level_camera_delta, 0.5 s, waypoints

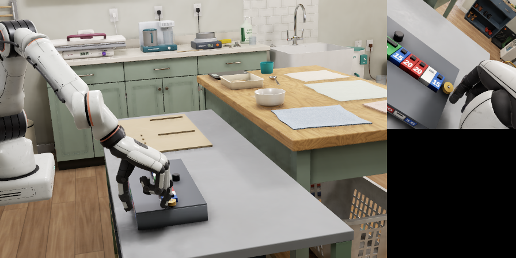R -146 524 1167, -5 100 -1, 98 5 21, 47, tips 22 18 176, 22 111 178, 9 62 105, -14 57 94, -30 55 85. Base. Camera 605, -1 27 96, 100 5 0

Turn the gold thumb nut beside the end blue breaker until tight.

R537501526500500500501t500500500i500503499m500500500r500500500l500500500 B500500500
